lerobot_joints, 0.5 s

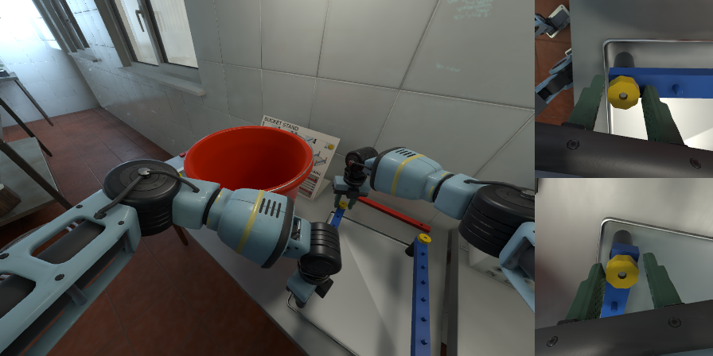R joints 103 29 -97 54 -90 77 34, 636 -289 99, 0 0 -100, -16 -99 0, 41. L joints 110 -5 -108 97 86 -72 -33, 344 -96 101, -1 0 -100, 70 -72 0, 41. Torso joints 443. Base. Head 0 40. Camera 178 0 616, 77 0 -64, 0 -100 0
{"right_j1.pos": 103.4, "right_j2.pos": 29.2, "right_j3.pos": -96.6, "right_j4.pos": 53.7, "right_j5.pos": -89.8, "right_j6.pos": 76.7, "right_j7.pos": 34.0, "right_grip.pos": 37, "left_j1.pos": 109.9, "left_j2.pos": -4.9, "left_j3.pos": -108.4, "left_j4.pos": 96.7, "left_j5.pos": 85.5, "left_j6.pos": -72.1, "left_j7.pos": -33.3, "left_grip.pos": 37, "t1.pos": 443.0, "forward.pos": 0.0, "left.pos": 0.0, "turn_left.pos": 0.0, "pan.pos": 0.1, "tilt.pos": 39.9}

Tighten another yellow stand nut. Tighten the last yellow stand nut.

{"right_j1.pos": 103.2, "right_j2.pos": 29.2, "right_j3.pos": -95.8, "right_j4.pos": 53.5, "right_j5.pos": -90.0, "right_j6.pos": 77.0, "right_j7.pos": -28.6, "right_grip.pos": 37, "left_j1.pos": 108.6, "left_j2.pos": -4.6, "left_j3.pos": -107.1, "left_j4.pos": 96.6, "left_j5.pos": 84.4, "left_j6.pos": -73.9, "left_j7.pos": 27.7, "left_grip.pos": 37, "t1.pos": 442.8, "forward.pos": 0.0, "left.pos": 0.1, "turn_left.pos": 0.0, "pan.pos": 0.1, "tilt.pos": 39.9}
